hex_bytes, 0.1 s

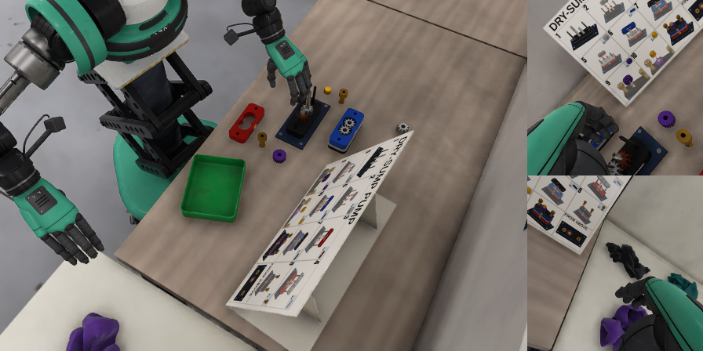R -345 789 351, 0 100 0, 74 0 -67, 96, tips 15 -12 123, 21 106 124, 4 106 125, -13 107 122, -28 104 102. L 59 855 757, 2 100 -2, -68 2 73, 62, tips 15 -8 125, 21 -85 125, 4 -85 126, -13 -86 122, -27 -88 109. Base. Camera 997, 1 86 51, 100 -1 0

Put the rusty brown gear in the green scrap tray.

80080080080080080000080080080080080080080080080080080080080080080078C7A388980C80D87F5B8800800800800800800800800800800800800800800800800800800
